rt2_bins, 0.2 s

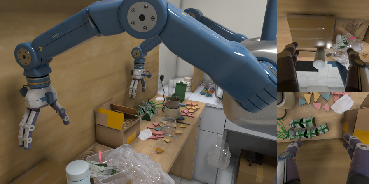R 653 -226 193, 3 -1 -100, 3 100 -1, 112, tips 0 -65 146, 12 64 147, -12 64 147. L 628 421 278, 0 -1 -100, -2 -100 1, 126, tips 0 75 145, 12 -74 147, -12 -74 147. Camera 125 786 607, 44 -83 -34, -89 -47 1

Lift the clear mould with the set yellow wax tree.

0 112 127 135 127 109 110 56 128 132 128 128 122 128 128 122 128 128 128 128 128 128 128 0 128 128 128 128 128 128 128 128 128
